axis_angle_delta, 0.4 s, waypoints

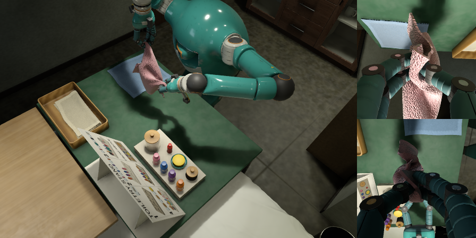R 423 22 357, 0 0 -100, -100 1 0, 0, tips 0 -8 146, 12 3 147, -12 5 146. L 427 141 215, -1 -74 -67, 100 -2 1, 0, tips 0 9 146, 12 -6 147, -12 -5 148. Base. Camera 942 719 1057, -43 -40 -81, -73 68 5

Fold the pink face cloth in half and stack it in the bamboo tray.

right position: 0.0 0.0 0.0; rotation: 0.91 0.41 -0.02 0.6; thumb: 0.0 2.4 -1.3; index: 0.0 -1.8 -1.0; middle: 0.0 -1.6 -0.9
left position: 0.0 0.0 0.1; rotation: -0.07 -0.52 -0.85 0.1; gripper: 4.5; thumb: 0.0 2.5 -0.1; index: 0.0 -2.7 0.0; middle: 0.0 -2.6 -0.2
base: 0.0 0.1 0.0
